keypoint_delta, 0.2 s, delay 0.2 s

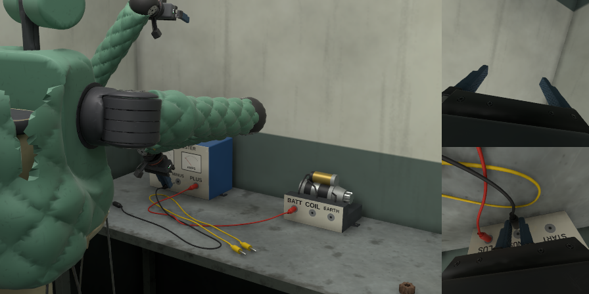R -201 811 2328, 28 86 42, -83 0 56, 17. L -171 194 2262, 32 32 89, -94 0 34, 110. Base. Camera 867, 0 28 96, 100 0 0

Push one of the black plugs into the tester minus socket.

R508499505486499510514498492 L500500500 B500500500
